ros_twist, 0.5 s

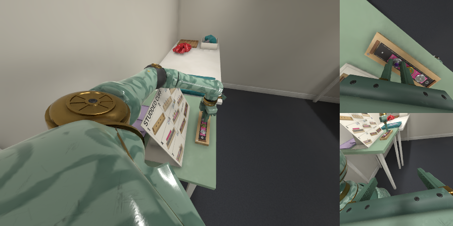R 276 -215 70, 42 81 -42, 89 -45 3, 110. L 533 394 40, 0 0 -100, -37 -93 0, 22. Base. Head 60 45. Camera 109 71 570, 35 62 -70, 87 -50 0

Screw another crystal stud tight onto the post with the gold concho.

right_twist: {linear: {x: 0.000, y: 0.000, z: 0.000}, angular: {x: 0.00, y: 0.00, z: 0.00}}
right_gripper: {position: 0.110}
left_twist: {linear: {x: 0.033, y: 0.049, z: 0.106}, angular: {x: 0.31, y: -0.35, z: -0.25}}
left_gripper: {position: 0.022}
cmd_vel: {linear: {x: 0.000, y: 0.000}, angular: {z: 0.000}}
head: {pan: 0.00, tilt: 0.00}
